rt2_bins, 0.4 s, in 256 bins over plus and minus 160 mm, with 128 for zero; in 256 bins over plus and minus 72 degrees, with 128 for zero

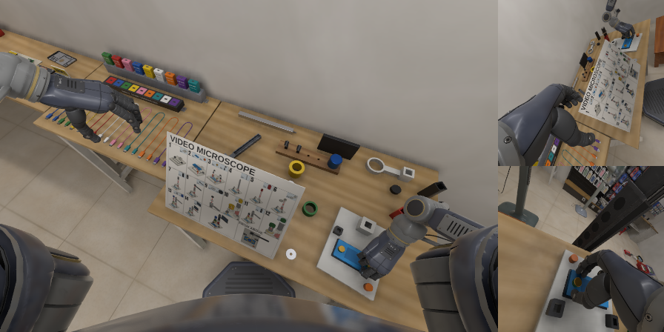R 170 -368 43, -1 0 -100, -76 65 1, 33, tips 15 23 124, 24 70 125, 7 71 125, -10 41 66, -21 39 59. L 401 290 392, 0 0 -100, -36 93 0, 70, tips 15 -5 125, 21 -89 126, 4 -89 125, -12 -90 122, -27 -89 109. Base. Head 0 60. Camera 99 0 772, 49 0 -87, 0 -100 0

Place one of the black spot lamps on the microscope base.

0 131 130 151 128 128 128 168 128 128 128 128 128 128 128 128 128 128 128 128 128 128 128 128 128 128 128 128 128 69 128 128 128 128 128 128 128 128 128 128 128 128 128 128 128 128 128 128 128 128
